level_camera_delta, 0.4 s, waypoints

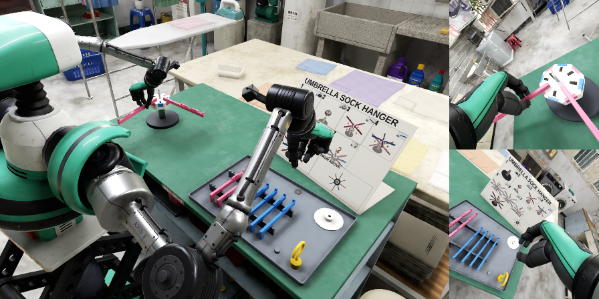R 170 445 549, 0 100 0, 69 0 73, 17, tips 15 31 125, 24 63 126, 6 63 126, -10 40 66, -21 39 60. L -319 608 1095, -10 99 2, 85 10 -52, 3, tips 15 -38 124, 24 -56 126, 6 -56 126, -10 -42 56, -22 -42 51. Base. Camera 1578, 0 61 80, 100 0 0

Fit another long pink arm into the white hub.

R500500500500500500501t500500500r500500500l500500500 L500500501500500500503t500501500i500497501m500498500r500500501l500500500 B500500500
